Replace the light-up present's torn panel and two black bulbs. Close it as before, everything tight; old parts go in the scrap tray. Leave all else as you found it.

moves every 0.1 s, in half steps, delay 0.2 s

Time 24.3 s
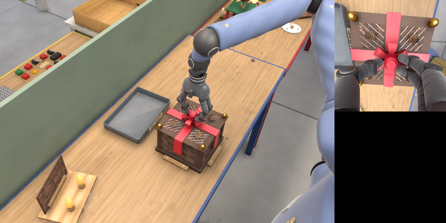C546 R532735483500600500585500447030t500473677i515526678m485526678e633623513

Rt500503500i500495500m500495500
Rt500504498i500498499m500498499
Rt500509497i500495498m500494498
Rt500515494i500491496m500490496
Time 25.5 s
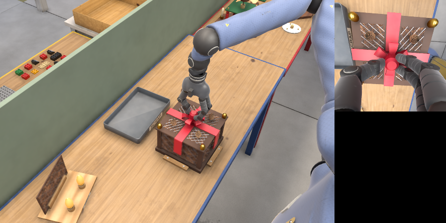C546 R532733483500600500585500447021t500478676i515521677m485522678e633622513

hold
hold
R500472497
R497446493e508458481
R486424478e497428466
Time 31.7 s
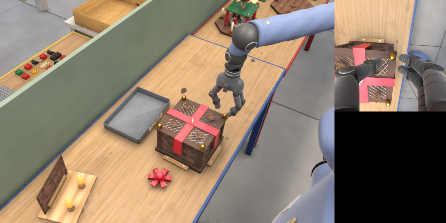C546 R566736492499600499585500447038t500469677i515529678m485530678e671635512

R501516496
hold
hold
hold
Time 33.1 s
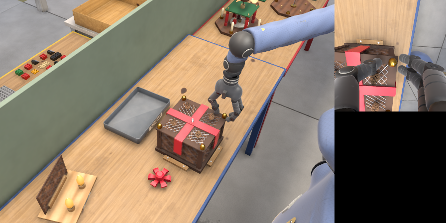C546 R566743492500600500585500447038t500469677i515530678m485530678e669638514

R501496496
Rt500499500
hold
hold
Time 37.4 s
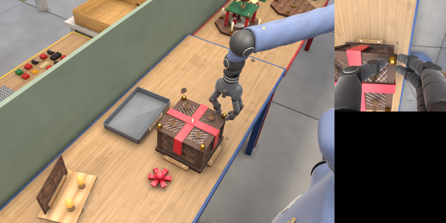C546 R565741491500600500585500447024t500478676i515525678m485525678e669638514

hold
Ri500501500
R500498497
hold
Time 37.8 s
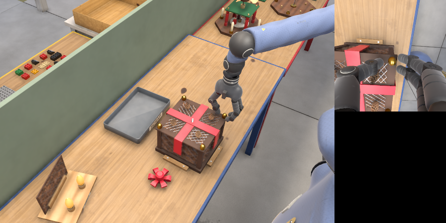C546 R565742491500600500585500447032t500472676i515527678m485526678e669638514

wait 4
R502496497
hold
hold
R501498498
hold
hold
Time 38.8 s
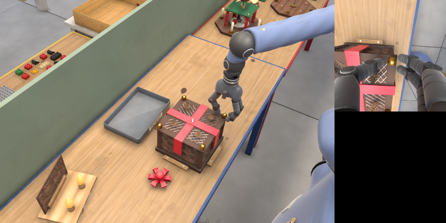C546 R566742491500600500585500447032t500472676i515527678m485527678e669638514

R500500497
R500504497
R500506497
R501506496
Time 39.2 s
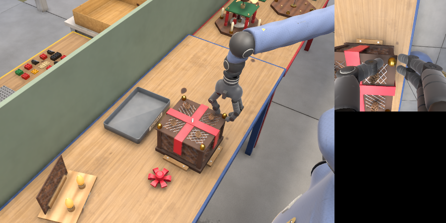C546 R566743491500600500585500447032t500472676i515527678m485527678e669639514

R501496496
R502496497t500499501
hold
hold
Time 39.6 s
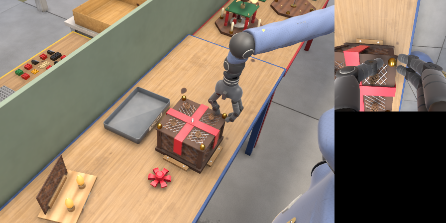C546 R566743491500600500585500447032t500472676i515527678m485527678e669639514

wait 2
Rt500504500i500496500m500496500
Rt500505500i500495500m500495500
Rt500505500i500495500m500495500
Rt500505500i500495500m500495500
Rt500505500i500495500m500495500
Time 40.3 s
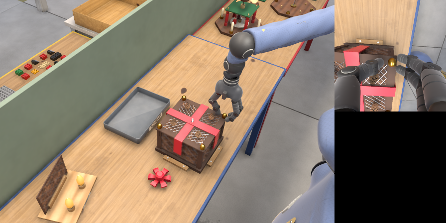C546 R566743491500600500585500447027t500475677i515524678m485524678e669639514

Rt500505500i500495500m500495500
Rt500505500i500495500m500495500
Rt500505500i500499500m500495500
Rt500501500i500499500m500499500
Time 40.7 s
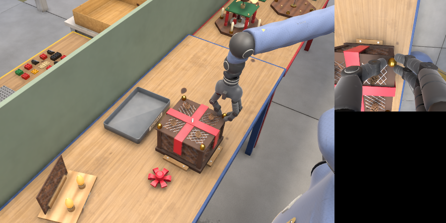C546 R566743491500600500585500447016t500480677i515518678m485518678e669639514

R500498497t500508496i500492497m500493497
Rt500519491i500484493m500485493
Rt500526486i500478490m500479490
Rt500526485i500479490m500480490
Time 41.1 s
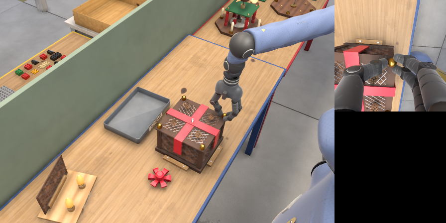C546 R566744491500600500585500447009t500484676i515516678m485515678e669639514

Rt500526485i500478490m500480490
Rt500527485i500477490m500479490
R501490496t500528485i500477490m500478490
R501486496t500529484i500476489m500478490
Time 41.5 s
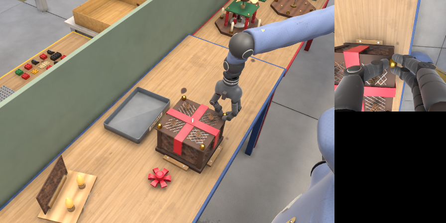C546 R566744492500600500585500447003t500487674i515513677m485512676e669639514

R501484496
R501486496t500527485i500477489
Rm500479490
R500494497t500522488i500476489m500487494
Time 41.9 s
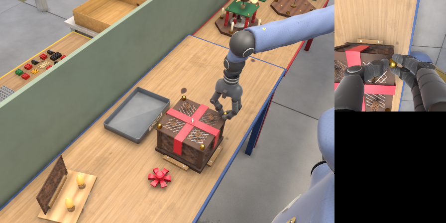C546 R566741491500600500585500447000t500491673i515515678m485506674e669638514

Rt500518490i500477489m500495498
Rt500517492i500478490m500496499
R501494498t500513494i500481492m500499500
R501476498t500510495i500483493m500501501
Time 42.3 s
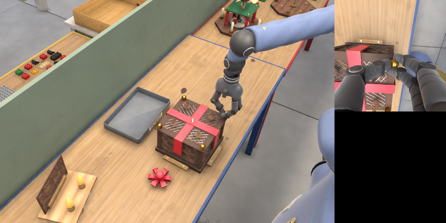C546 R566741491500600500585500447000t500492673i515517678m485503673e669638514

R502456501t500509496i500484493m500503501
R511446520t500507497i500485494m500504502e528484488
R522448542t500505498i500486495m500505503e544474480
R533472565i500487495m500506503e551486480
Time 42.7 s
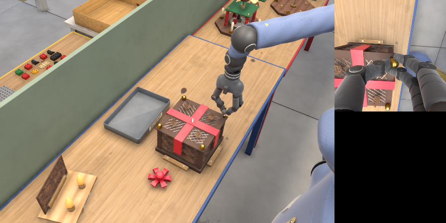C546 R566735492500600500585500447000t500491673i515517679m485503673e670637513

R541504578t500505498e549510486
R537542573t500504498e538534498
R528570557m500506503e528544505
R522586542m500507503e516546509
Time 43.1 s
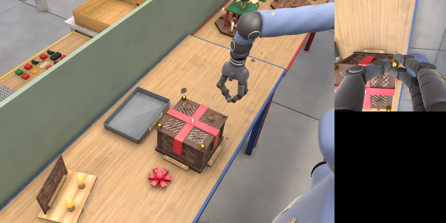C546 R574734508500600499585500447000t500491674i515517679m485504674e681637509

R518594530e510548510
R514598522e505546511
R512598518502500501500e503542510
R509598511e496536509
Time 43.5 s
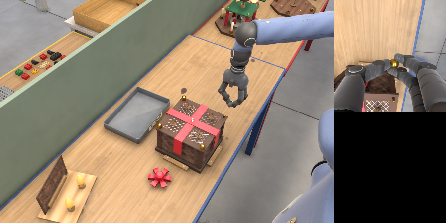C546 R578754517501600499585499447000t500491674i515517679m485504674e682645511

R505594503m500508503
R503576500
R501556498e501544508
R500534497e508542506
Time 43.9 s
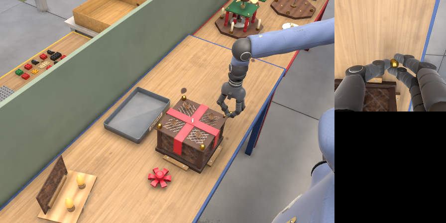C546 R579774519501600499585499447000t500491674i515517679m485504674e680651514

R501522496e505534503
R498514496e500524503
R501514496e506522502
Ri500486494m500508504
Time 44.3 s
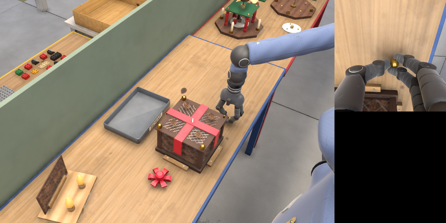C546 R579780519500600500585500447000t500491674i515517679m485504674e680656514

hold
R500498497m500509504
R500498497
Rt500495500i500504500m500501500
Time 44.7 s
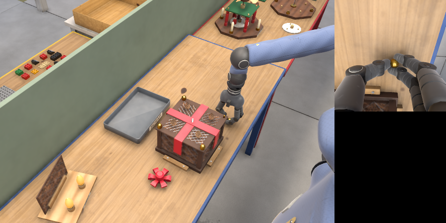C546 R579781519500600500585500447000t500491674i515517679m485504674e681659515

Rt500496499i500504499m500500499
Rt500496499i500504499m500501500
Rt500494500i500504499
Rt500494501i500504499
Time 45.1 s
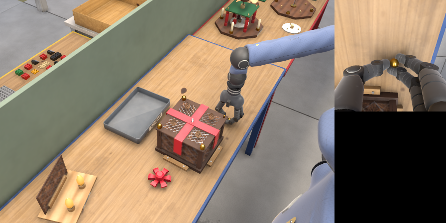C546 R579781519500600500585500447002t500487673i515522678m485503673e680659515

Ri500505500m500501501
Ri500507501
Rt500498501i500506501
Rt500497502i500503500
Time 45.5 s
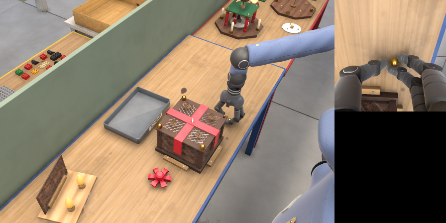C546 R579781519500600500585500447012t500482673i515527678m485505674e680659515

Rt500497502
Ri500499500
Rt500498501
Rt500498501
Rt500495501i500495500m500518504
Rt500495501i500496500m500522504
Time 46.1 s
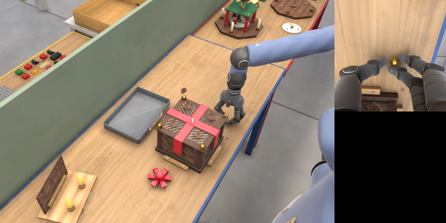C546 R579781519500600500585500447017t500478676i515530678m485505674e680659515

R500494497t500496500e507516500
R500476497e511518498
R502456497e518510495
R500428497e515494493
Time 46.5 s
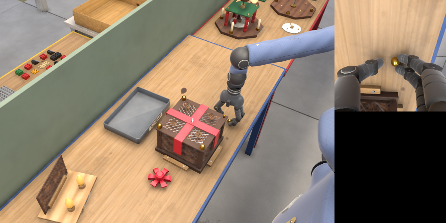C546 R579780519500600500585500447031t500473677i515527678m485526678e682661515

R498406499e513482492
R491396499e506478495
R484392498e492464497
R472396498e477442498
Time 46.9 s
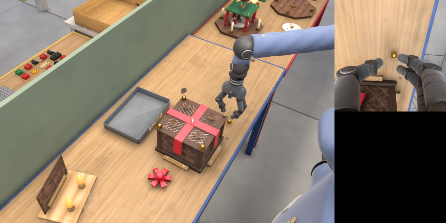C546 R578762519499600500585501447032t500472676i515526678m485527678e685658513

R460398498e462422498
R445408498e445412498
R432418496e434420500
R419436497e422434503
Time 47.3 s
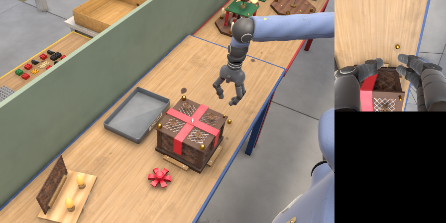C546 R570741519500600500585500447032t500472676i515526678m485527678e677642512

R409452497
R402470497
R397486496
R395494497e397472503
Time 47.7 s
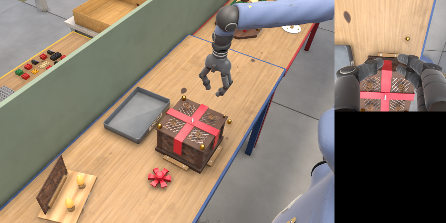C546 R554732519500600500585500447032t500472676i515526678m485527678e663631513

R396498495e397476501
R406506495
R419522497
R452536498
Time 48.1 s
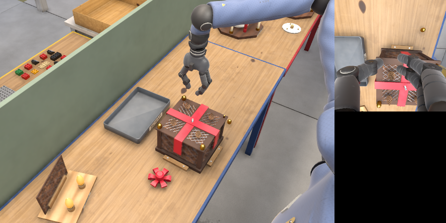C546 R530732518501600499585499447032t500472676i515526678m485527678e635623513

R484542498
R503538500
R505532496
R501518496e498510503
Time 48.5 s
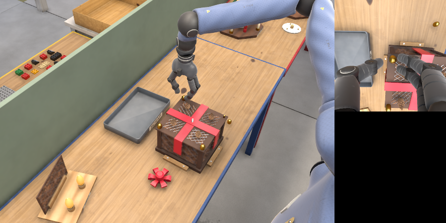C546 R523740518500600499585499447032t500472676i515526678m485527678e629627515

hold
hold
R502496497
hold
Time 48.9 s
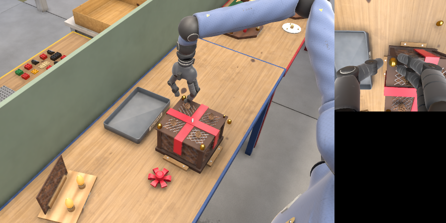C546 R523743518500600500585500447032t500472676i515526678m485527678e628628515

hold
hold
R502498497
hold
hold
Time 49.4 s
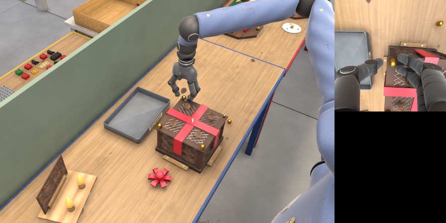C546 R523743518500600500585500447032t500472676i515526678m485527678e628628515

hold
Rt500507500i500492500m500492500
R499500494t500512500i500488500m500487500
Rt500512500i500488500m500488500
Rt500506498i500494498m500494498
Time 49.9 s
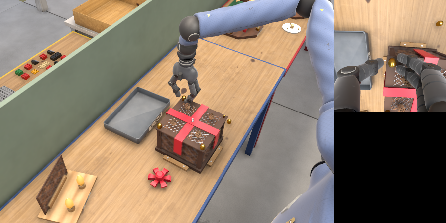C546 R523743518500600500585500447019t500478677i515520678m485520679e629628515

Rt500514493i500487494m500488494
Rt500518491i500484493m500486493
Rt500523488i500481492m500482492
R501496496t500526486i500479490m500480491
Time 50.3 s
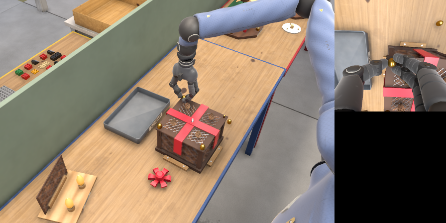C546 R523744518500600500585500447006t500485675i515515677m485513676e628628515

Rt500527485i500477490m500479490
hold
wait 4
R501492496
R501488496
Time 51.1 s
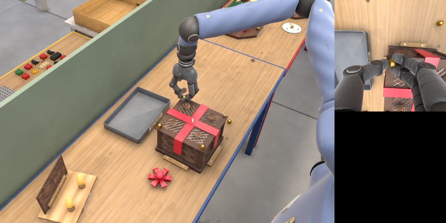C546 R523744518500600500585500447004t500486674i515514676m485511676e628628515

R501484496
R502486497
R501488498
R500492497
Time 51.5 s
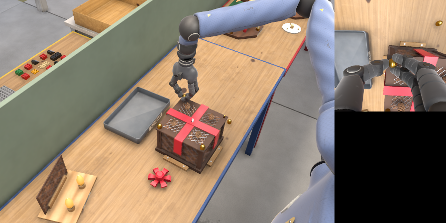C546 R523742518500600500585500447002t500487674i515513677m485510676e629628515

hold
hold
hold
R502474497t500523488i500479491m500483492
R507450497t500518491i500484493m500487494
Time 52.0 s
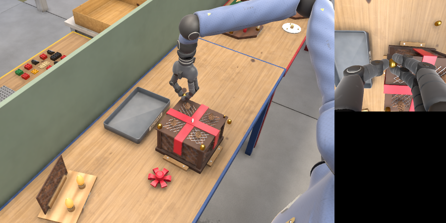C546 R523741518500600500585500447002t500487674i515513677m485510676e629627515

R531438505t500515494i500487495m500490496
R562448512t500512495i500488496m500492497e562488495
R589476519t500511496i500490496m500493497
R601506523t500510496i500491496m500494497
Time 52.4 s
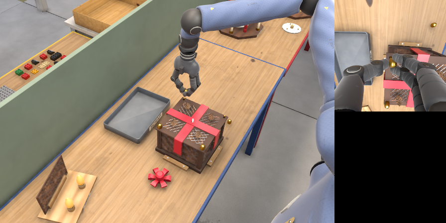C546 R526733518500600500585500447003t500487674i515514677m485511676e633625514

R599534523t500509497m500494498
R591550520i500492497m500495498e578546504
R581568518t500508496
R567580513t500508496
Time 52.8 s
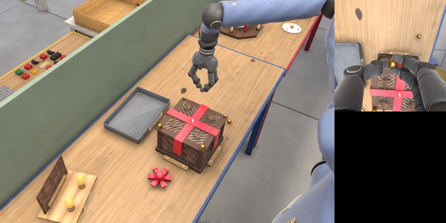C546 R546734523499600500585501447004t500486675i515514677m485511676e653629514

R553592508i500493497m500495498
R540600506t500507497e523548509
R525606503t500508497i500492497e507544510
R513600499
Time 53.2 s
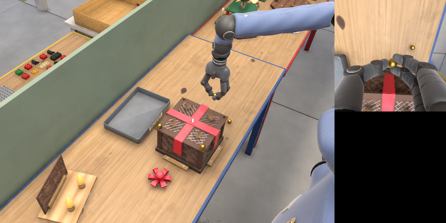C546 R562754527500600499585500447004t500486675i515514677m485512676e666643516

R507586497e501556513
R504564498e500548510
R502542497e500538507
R500522497e499528504
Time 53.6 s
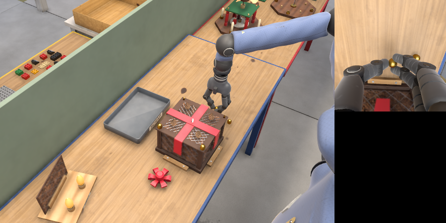C546 R564772528500600499585499447005t500486675i515514677m485512676e665650518

R500514497e502528504
R501514498e505528503
R501508498
hold
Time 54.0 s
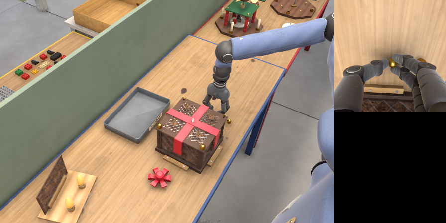C546 R564780528500600500585500447005t500486675i515514677m485512676e665657519

hold
hold
hold
hold
R500496497
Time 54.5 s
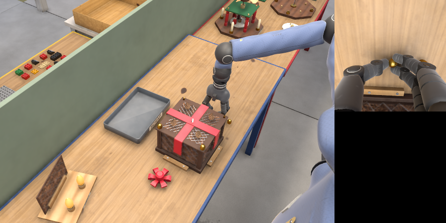C546 R564781528500600500585500447005t500486675i515514677m485512676e666658519

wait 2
R500496497t500495499i500504499m500499500
Rt500496498m500499500
Rt500496498m500501500
Rt500494500i500504499m500501500
Rt500497502i500504499
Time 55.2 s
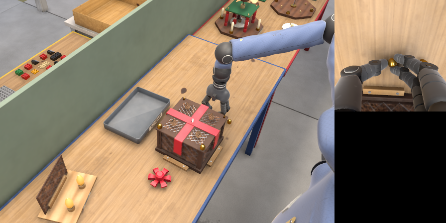C546 R564781528500600500585500447009t500483673i515518676m485510676e665658519

Rt500499502i500504499
hold
Ri500508502
Rt500499501i500508502
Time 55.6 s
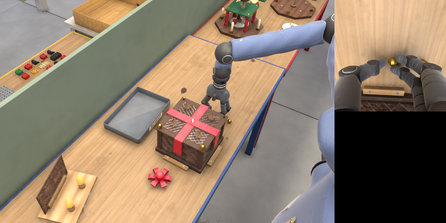C546 R564781528500600500585500447015t500479675i515522675m485511676e665658519

Rt500498501i500506502
Rt500497501i500503501
hold
Rt500494501i500497501m500515502
hold
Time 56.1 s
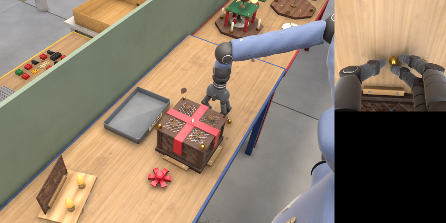C546 R564781528500600500585500447020t500478676i515530678m485511676e665658519

R500492497i500497500
R500472497t500499500
R500446497
R500418497
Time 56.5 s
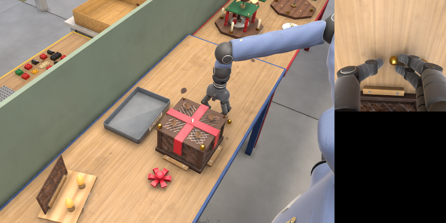C546 R564781528500600500585500447031t500472677i515527678m485525678e665658519

R498398496e511466491
R491388491
R483386486
R475388480
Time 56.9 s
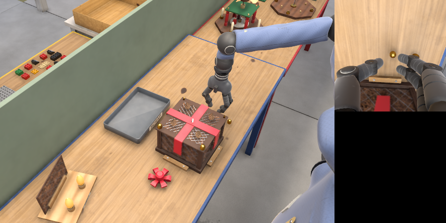C546 R564766528499600500585501447032t500472677i515527678m485526678e669653517

R468390475e470442494
R458400466e460428491
R445416454e445418488
R430448443e429424489
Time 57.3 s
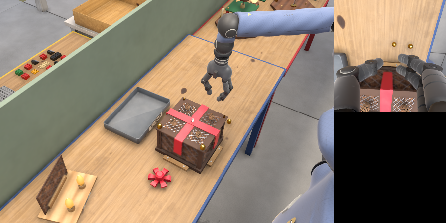C546 R560743525499600500585501447032t500472677i515527678m485526678e667644516

R418474435e416444494
R413490429e410466500
R411498428500500500500e407476500
R410498427e406480497
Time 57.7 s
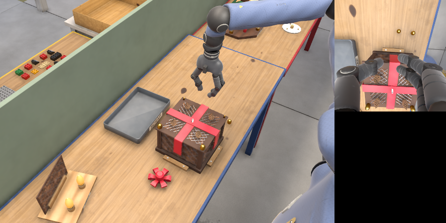C546 R543730512500600500585500447032t500472677i515527678m485526678e647626514

R410496427e406484495
R411494428e406486490
R413496429e406486487
R411498428e406488485
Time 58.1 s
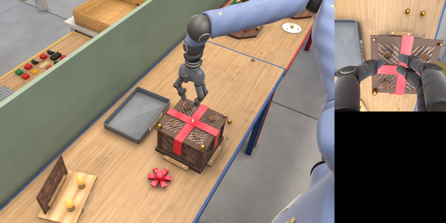C546 R526731499501600501585500447032t500472677i515527678m485526678e631621512

R411500428
R415506433
R425518440
R454534460
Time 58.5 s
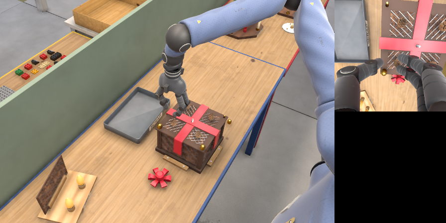C546 R505731482501600501585500447032t500472677i515527678m485526678e604618507

R486546485e477526505
R503544500
R504534498
R502518497
